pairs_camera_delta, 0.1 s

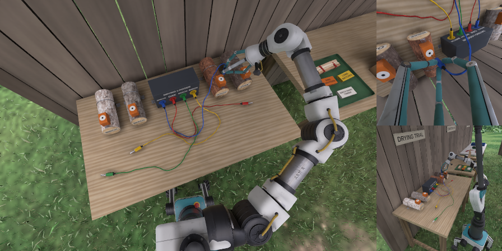R 191 -282 790, -53 10 84, -75 -51 -42, 14, tips 0 -12 198, 14 6 199, -12 6 199. Base. Camera 847, 0 -36 -93

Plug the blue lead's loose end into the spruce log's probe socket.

position x=-1 y=-3 z=+1 rotation rx=+0.4 ry=-0.3 rz=+0.7 grip=-14 thumb thumb_x=+0 thumb_y=+0 thumb_z=-1 index index_x=-8 index_y=-1 index_z=-2 middle middle_x=+8 middle_y=-1 middle_z=-2 | base forward=+0 left=+0 turn_left=+0.0
